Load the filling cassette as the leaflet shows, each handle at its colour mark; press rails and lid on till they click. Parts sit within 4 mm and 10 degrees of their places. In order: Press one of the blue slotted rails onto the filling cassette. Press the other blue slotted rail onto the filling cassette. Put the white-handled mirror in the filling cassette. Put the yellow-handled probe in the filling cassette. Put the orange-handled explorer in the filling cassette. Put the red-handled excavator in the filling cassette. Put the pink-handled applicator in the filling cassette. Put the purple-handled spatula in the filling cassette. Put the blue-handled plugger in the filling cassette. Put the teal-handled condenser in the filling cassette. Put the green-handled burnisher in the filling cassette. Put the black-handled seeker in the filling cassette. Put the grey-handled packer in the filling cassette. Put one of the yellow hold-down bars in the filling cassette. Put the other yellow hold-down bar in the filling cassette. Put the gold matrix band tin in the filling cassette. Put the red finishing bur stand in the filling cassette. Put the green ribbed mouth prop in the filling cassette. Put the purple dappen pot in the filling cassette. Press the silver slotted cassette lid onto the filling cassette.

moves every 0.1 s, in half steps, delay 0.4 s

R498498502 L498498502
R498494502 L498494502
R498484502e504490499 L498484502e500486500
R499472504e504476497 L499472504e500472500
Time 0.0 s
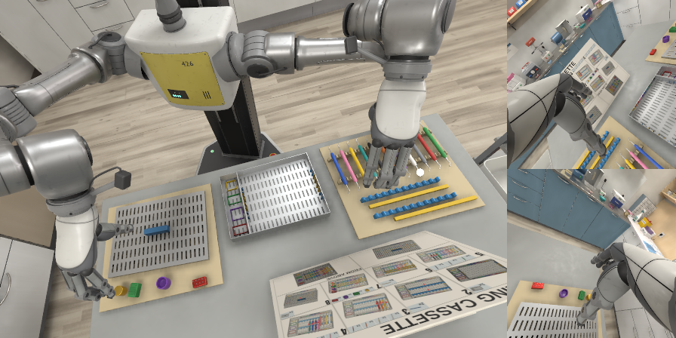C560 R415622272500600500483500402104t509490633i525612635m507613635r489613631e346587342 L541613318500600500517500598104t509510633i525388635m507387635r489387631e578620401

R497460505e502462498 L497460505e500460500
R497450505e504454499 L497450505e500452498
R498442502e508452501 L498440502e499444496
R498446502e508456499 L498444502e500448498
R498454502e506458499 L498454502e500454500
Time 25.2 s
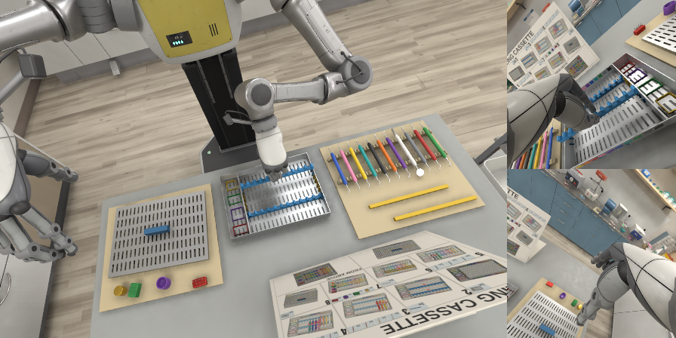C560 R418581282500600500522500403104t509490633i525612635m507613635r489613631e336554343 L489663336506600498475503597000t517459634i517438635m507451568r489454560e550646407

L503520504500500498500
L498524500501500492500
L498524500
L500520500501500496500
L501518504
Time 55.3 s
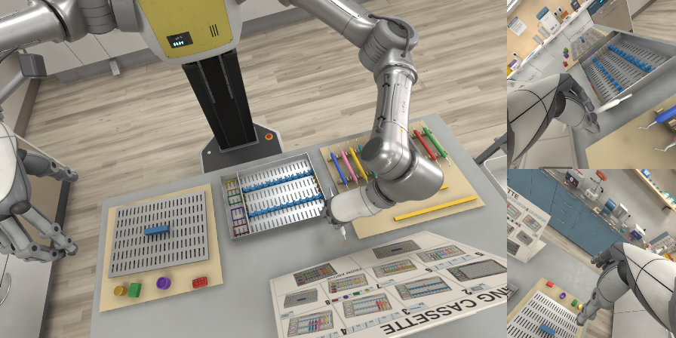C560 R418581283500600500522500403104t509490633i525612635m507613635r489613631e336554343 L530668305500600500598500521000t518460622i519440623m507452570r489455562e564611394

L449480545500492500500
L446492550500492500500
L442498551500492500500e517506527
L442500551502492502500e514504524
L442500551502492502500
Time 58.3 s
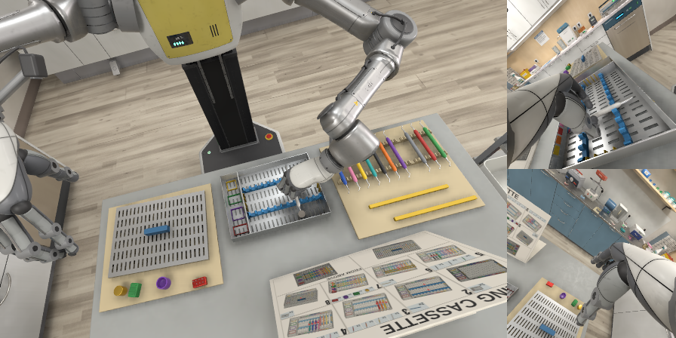C560 R418581283500600500522500403104t509490633i525612635m507613635r489613631e336554343 L503668328489599499595511529009t517467622i518432624m507452577r489457570e573619413

Lm500500502
Lm500500501
L498498502
hold
Lt500501501i500498502
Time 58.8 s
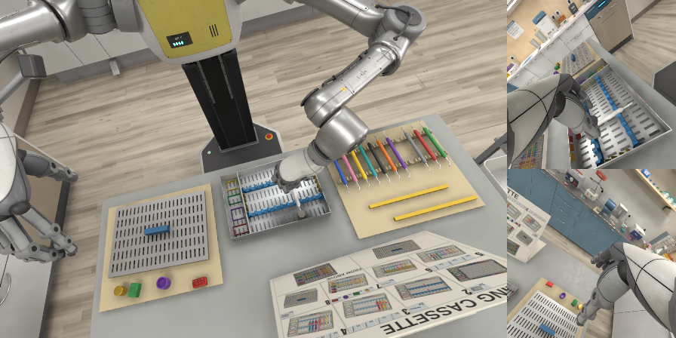C560 R418581282500600500522500403104t509490633i525612635m507613635r489613631e336554343 L503663329500600500597500523009t517467622i518432624m507453580r489457571e572613407

Lt498508507i498489508
Lt495523512i497473512
Lt493536510i498467509
Lt494533503i500473502
Lt497520499i501483498
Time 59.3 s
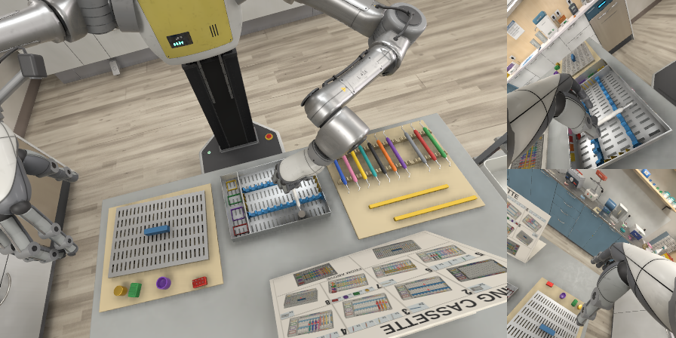C560 R418581282500600500522500403104t509490633i525612635m507613635r489613631e336554343 L502663329500600500597500523013t516469624i518428627m507453580r489457571e572613407

Lt499509498i501492498
hold
hold
L498500502500500498500t500498500i500504501
L498500502499500496500t501494500i500508501
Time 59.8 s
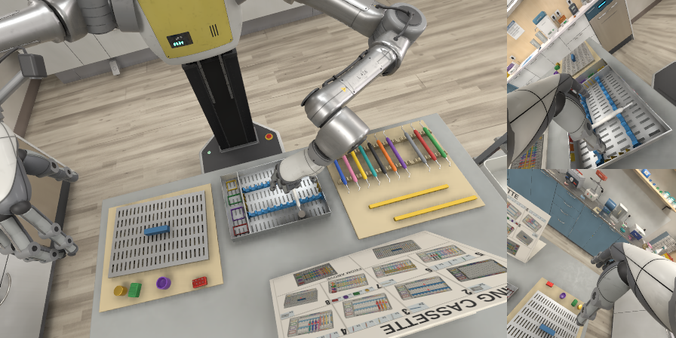C560 R418581282500600500522500403104t509490633i525612635m507613635r489613631e336554343 L502663329500600500597500523072t509509633i516389634m507453580r489457571e572613407

L498500502501500496500t501491501i500511501
L498500502501500496500t502490500i500511500
L498500500499500496500t502490500i500510500
L496500501499500496500t502490500i500510500
L496500503501500496500t502490500i500510500
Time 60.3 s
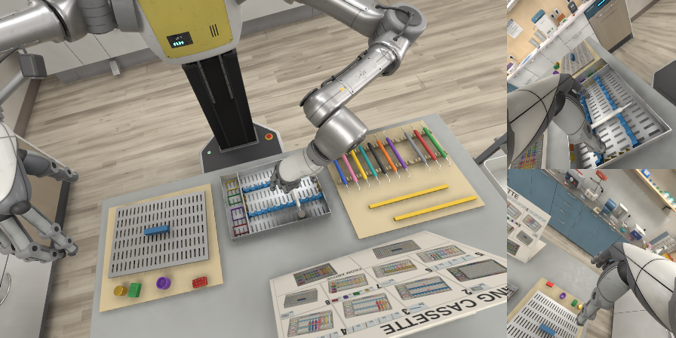C560 R418581282500600500522500403104t509490633i525612635m507613635r489613631e336554343 L502663329502600501597498523063t510504634i516397635m507453580r489457571e572612406

L498500502501500496500t502489500i500511500
L498500502t502489500i500511500
L498502502499500496500t502490500i500511500
L498502502501500496500t501492500i500511500
L498500500501500496500t501493500i500511500
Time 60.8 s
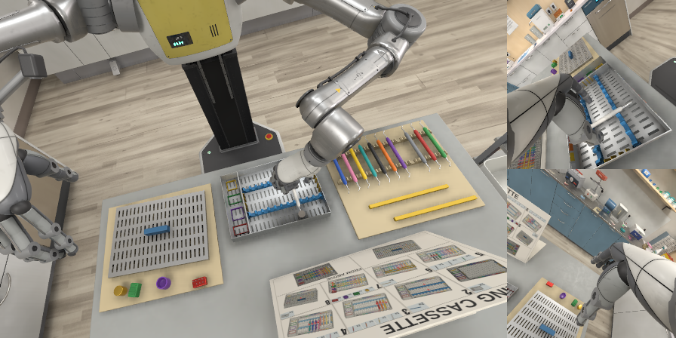C560 R418581282500600500522500403104t509490633i525612635m507613635r489613631e336554343 L502664329506600501597494523038t512487634i516413635m507453580r489457571e571612405

L498500500t501493500i500511500
L498500502501500496500t501492501i500505500
L498500502501500496500t501491501i500505500
L498500502499500496500t501491500i500503500
L496502503499500496500t500497499i501507499m500500499r500500499
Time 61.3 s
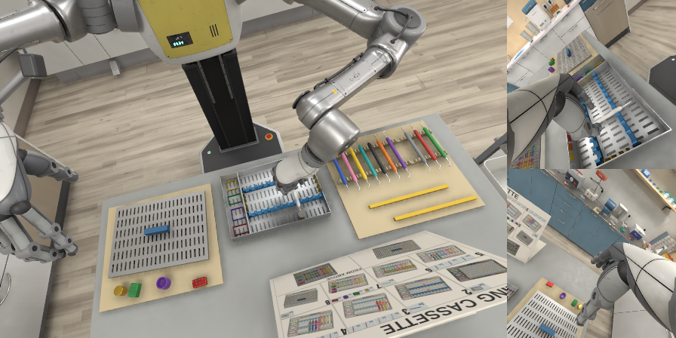C560 R418581282500600500522500403104t509490633i525612635m507613635r489613631e336554343 L502665328508600502597491523017t515474634i516431636m507453580r489457571e571612404

L496502503501500496500t500499500i500502500m499500500r500500501
L498500500501500496500
L498500500t500495499i500503499m500500499r500500499e496492489
L498500502499500496500t501497500i500499500m500500501r500500499e496494490
L498500502501500496500r500499500
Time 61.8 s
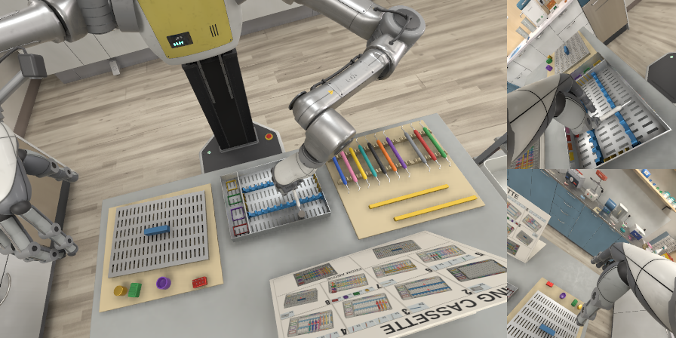C560 R418581283500600500522500403104t509490633i525612635m507613635r489613631e336554343 L502665329512599503596487523004t516465634i517438635m507453579r489457571e570612402

L496500503501500496500m500500501r500500501
hold
L498500502499500496500
L498502500501500496500
L498502500501500496500
